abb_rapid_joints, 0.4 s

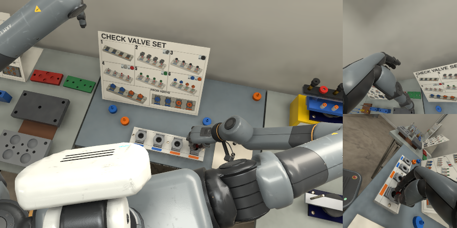R joints 21 95 -82 121 -40 7 82, 312 -236 63, 1 0 -100, 44 90 0, 6, tips 16 35 124, 24 58 126, 6 57 125, -13 40 62. L joints 84 46 -51 101 62 -97 65, 625 47 506, 0 0 -100, -100 0 0, 96, tips 17 13 122, 29 -106 123, 6 -107 125, -18 -107 121. Torso joints 798. Camera 24 -73 1032, 41 -9 -91, -21 -98 0
T_ROB_R: MoveAbsJ [21.2,94.6,-81.7,120.7,-40.4,7.5,82.3], vmax, fine, tool0;
T_ROB_R: g_MoveTo 6.0;
T_ROB_R: Set_thumb [16.0,35.0,124.1];
T_ROB_R: Set_index [24.5,58.1,125.8];
T_ROB_R: Set_middle [5.6,57.0,124.6];
T_ROB_R: Set_ring [-13.2,40.3,61.8];
T_ROB_L: MoveAbsJ [83.7,45.8,-50.5,100.6,61.6,-96.7,64.6], vmax, fine, tool0;
T_ROB_L: g_MoveTo 96.0;
T_ROB_L: Set_thumb [16.9,12.6,122.0];
T_ROB_L: Set_index [29.1,-106.0,123.5];
T_ROB_L: Set_middle [5.6,-106.9,124.6];
T_ROB_L: Set_ring [-18.0,-107.0,121.0];
Set_torso [798.0];

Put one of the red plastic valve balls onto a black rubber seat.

T_ROB_R: MoveAbsJ [22.6,91.9,-82.7,118.1,-44.4,8.7,86.0], vmax, fine, tool0;
T_ROB_R: g_MoveTo 0.0;
T_ROB_R: Set_thumb [16.7,41.2,122.3];
T_ROB_R: Set_index [24.6,53.1,124.3];
T_ROB_R: Set_middle [5.6,55.6,123.1];
T_ROB_R: Set_ring [-13.2,40.3,61.7];
T_ROB_L: MoveAbsJ [83.8,45.8,-50.4,100.4,61.8,-96.8,64.5], vmax, fine, tool0;
Set_torso [796.8];
